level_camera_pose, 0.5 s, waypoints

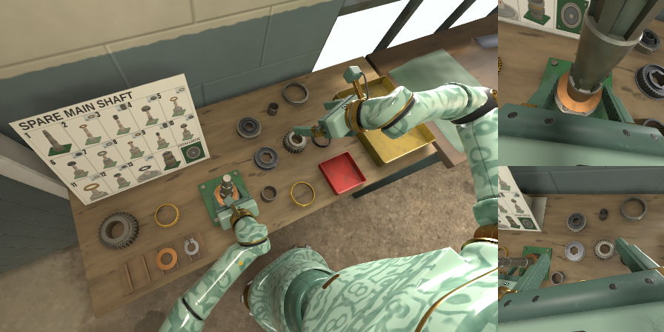R 216 496 335, -40 80 45, 75 0 67, 110. L 0 728 188, -33 62 71, 91 0 41, 73. Base. Camera 783, 9 93 36, 100 -10 0
R554624334460580545575500567110 L500682297467562571591500541073 B500500500

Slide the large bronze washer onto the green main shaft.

L500682297467562571591500541085
